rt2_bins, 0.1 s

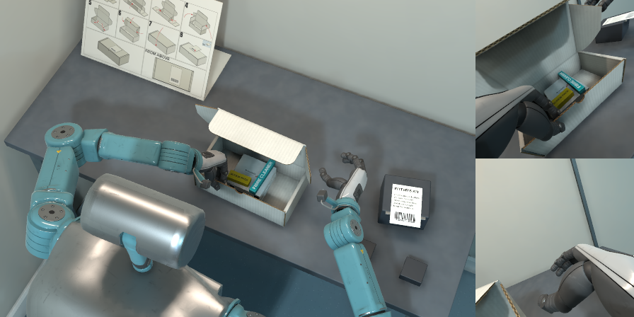R 620 -185 972, 48 76 -43, 87 -48 12, 50, tips 15 14 124, 21 79 125, 4 79 125. L 483 74 865, -11 -20 -97, -99 10 9, 0, tips 16 -39 124, 23 -52 126, 4 -51 123. Base. Camera -263 -436 2454, 45 27 -85, 50 -87 -1

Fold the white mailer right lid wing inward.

0 126 130 128 128 128 132 122 128 128 128 128 128 128 128 128 128 128 128 128 128 128 128 255 128 128 128 128 128 128 128 128 128 128 128 128
